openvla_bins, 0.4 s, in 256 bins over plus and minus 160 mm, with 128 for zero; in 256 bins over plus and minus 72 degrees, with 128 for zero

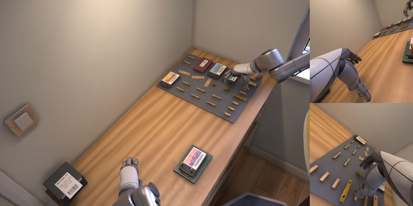R 404 -87 1197, 6 65 76, -79 -43 43, 75, tips 11 5 134, 26 96 135, 7 96 136, -11 44 71. L -66 291 939, 14 37 92, 27 88 -39, 104, tips 9 10 133, 25 -112 135, 6 -113 135, -11 -113 131. Base. Camera 956, -9 -66 -75

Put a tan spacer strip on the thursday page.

184 97 153 128 128 128 185 128 128 128 128 128 128 128 128 128 128 128 128 128 128 128 128 128 128 255 128 128 128 128 128 128 128 128 128 128 128 128 128 128 128
